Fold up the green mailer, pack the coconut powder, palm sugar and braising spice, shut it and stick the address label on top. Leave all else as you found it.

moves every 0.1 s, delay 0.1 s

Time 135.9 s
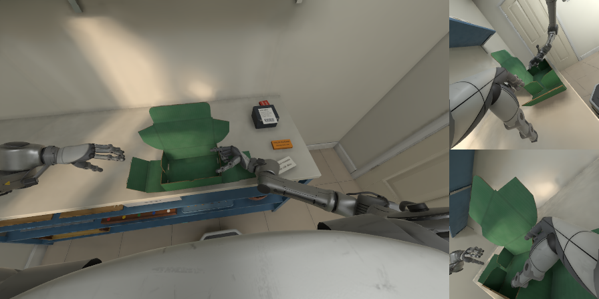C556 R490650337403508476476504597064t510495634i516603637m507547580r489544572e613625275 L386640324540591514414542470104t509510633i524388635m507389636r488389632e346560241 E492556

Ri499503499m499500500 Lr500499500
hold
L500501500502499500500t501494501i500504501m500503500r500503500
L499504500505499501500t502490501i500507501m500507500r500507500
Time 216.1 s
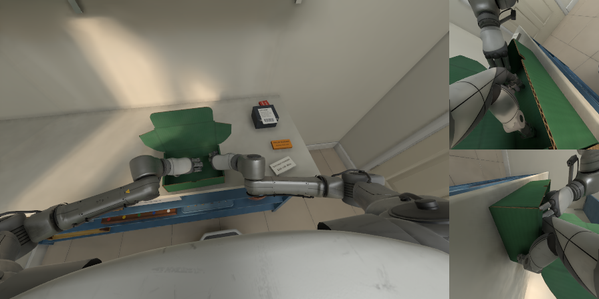C556 R494660346490564576402506482004t517539631i524559633m506559633r489560631e606620294 L458666331496593535403505475092t510504633i523396635m507396635r489395631e368608256 E492556

Rt501522492i498486495
Rt501522492i497485494
Rt502522491i497487495r500495498
Rt502523491
Rt502523491r500496498
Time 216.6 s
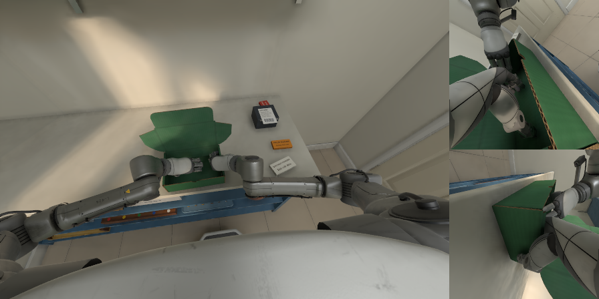C556 R494661346492562578402510482004t517539632i523559634m507558633r488557632e606620295 L458666331495593535403505475092t510504633i523396635m507396635r489395631e368608256 E492556

R502507504t502523491
Rt502523491
Rt502523491
Rt502523491
Rt501520492i499488495
R502509504501501500500t501516494i499490496m499497499r500497499
R502512503502501500500t500514495i500492497m499498499r500498499
R503513503503500500500t500512497i499493498
R503512502503500499500t500511497i499494498m500499500
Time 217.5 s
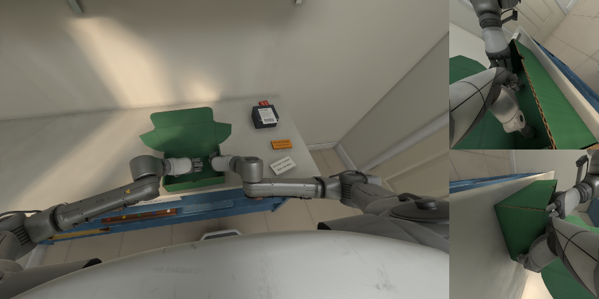C556 R494662346492561579402510482004t517538632i524559634m506558633r488557631e605621293 L458666331495593535403505475092t510504633i523396635m507396635r489395631e368608256 E492556

R503511503503501495500t500510497
R504511503504501492500t500510497i500495498
R505509503505500490500t500509497m500499500
R505509503505500489500t500508498
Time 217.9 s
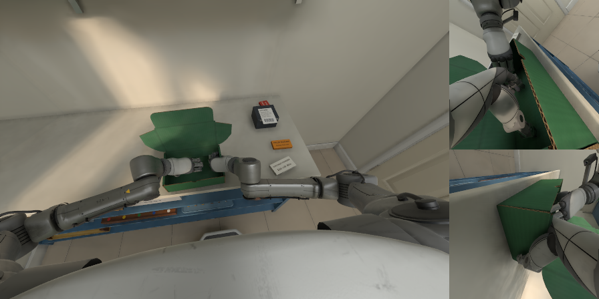C556 R494662346496559580403517483005t517538633i524560635m506559634r488556631e603622295 L458666331495593535403505475092t510504633i523395635m507396635r489395631e368608256 E492556

R505508503505500489500t500508498
R506508503505501489500t500507498
R506508503505502488500t500506498
R506508503505503488500t500506498i499490497m500498499
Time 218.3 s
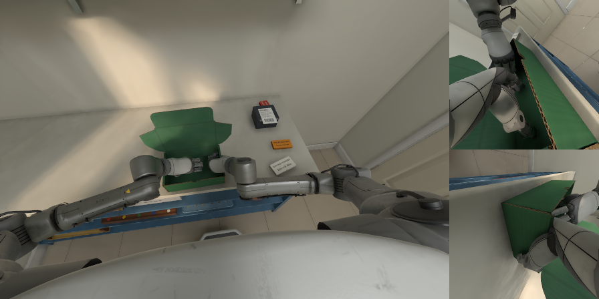C556 R495662346503556583406531483006t517539632i525564636m506560635r488556631e600620299 L458666331495593535403505475091t510503633i523395635m507396635r489395631e368608256 E492556

R505509503505504491500t500505499
R505511503506505494500t500505499
R505512502506505495500t500505499
R505514502506505495500t500505499
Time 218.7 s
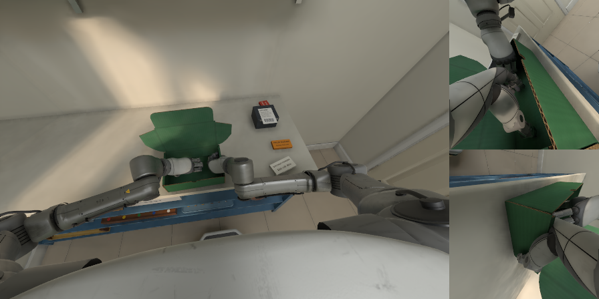C556 R495662346506553584409538482008t517540632i525567636m506562635r488556631e599620302 L458666331496593535403505475092t510504633i523396635m507396635r489395631e368608256 E492556

Rt500505499
Rt500505499
R505513502507506496500t500505499
Rt500505499
Rt500505499
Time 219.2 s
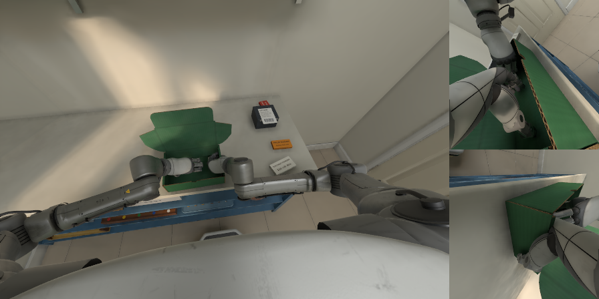C556 R495662346506554584410538481009t517540632i525567636m506562635r488555631e598619302 L458666331496593535403505475092t510504633i523396635m507396635r489395631e368608256 E492556

Rt500505499
R504512502506505496500t500505499
R504510502505505496500t500505499
R503509502504506496500t500505499
R502508503503506496500t500505499
R502509502504505496500t500505499
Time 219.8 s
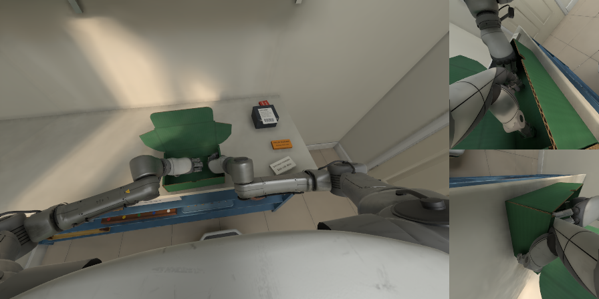C556 R495662346506555584410538481008t517540632i525567636m506561635r488555631e598619302 L458666331496593535403505475092t510504633i523396635m507396635r489395631e368608256 E492556

R503510502505505496500t500505499
R503511502506506496500t500505498
R503513502507506496500t500505498
R503514502507505496500t500505499e490512491
